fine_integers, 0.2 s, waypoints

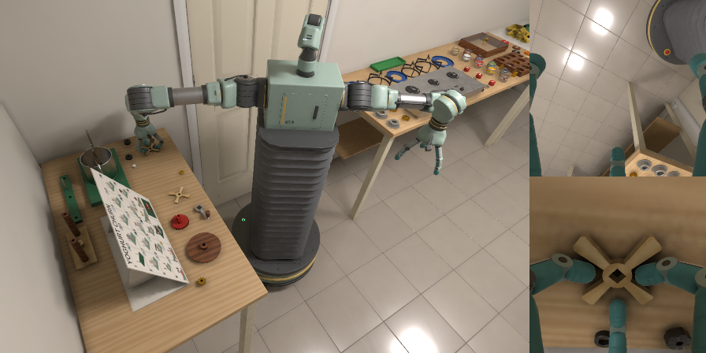R -61 -662 2, 0 0 -100, 4 -100 0, 41, tips 0 -32 133, 23 13 133, -23 13 133. L 241 440 286, 1 0 -100, 0 -100 0, 142, tips 0 82 147, 71 -41 147, -71 -41 147. Base. Camera 1122 -224 1113, -68 7 -73, 3 100 7
-6113,-66232,162,-31407,-643,-56,4054,0,-3170,13286,2305,1337,13282,-2290,1329,13269,24071,44040,28649,31398,46,88,14210,0,8200,14657,7107,-4106,14653,-7107,-4106,14654,0,0,0

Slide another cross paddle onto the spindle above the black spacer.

-6191,-66186,-136,-31405,-799,-24,3259,0,-2859,13283,1804,1037,13282,-1890,1029,13268,24090,44094,28630,31410,54,-16,14210,0,8201,14656,7109,-4107,14652,-7109,-4107,14652,-3,-62,-4
